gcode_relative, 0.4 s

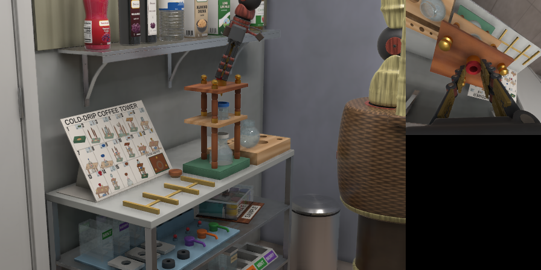R 626 25 363, 31 12 -94, -39 92 -1, 34. Base. Camera -282 1963 657, 44 -87 -24, -89 -45 0

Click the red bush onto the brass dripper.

G91 G1 X1.8 Y0.7 Z15.8 A0.2 B-0.2 C0.0 S25.1
